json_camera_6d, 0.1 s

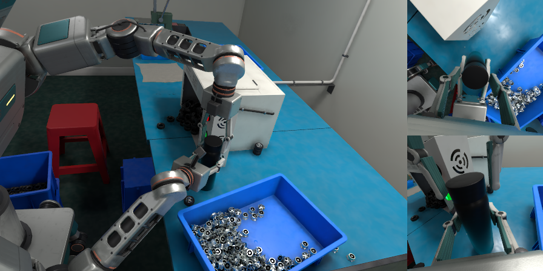R 26 77 936, 44 -22 87, 86 39 -33, 60. L 30 20 882, -13 79 59, 82 43 -39, 72. Camera 1491, 13 -79 -60
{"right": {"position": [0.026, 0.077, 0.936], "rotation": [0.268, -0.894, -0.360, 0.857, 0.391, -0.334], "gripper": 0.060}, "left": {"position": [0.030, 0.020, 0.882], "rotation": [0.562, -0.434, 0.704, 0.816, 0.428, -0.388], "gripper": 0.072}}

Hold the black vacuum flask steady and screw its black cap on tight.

{"right": {"position": [0.025, 0.077, 0.937], "rotation": [0.268, -0.894, -0.360, 0.857, 0.392, -0.334], "gripper": 0.051}, "left": {"position": [0.030, 0.020, 0.882], "rotation": [0.542, -0.444, 0.713, 0.830, 0.417, -0.371], "gripper": 0.072}}
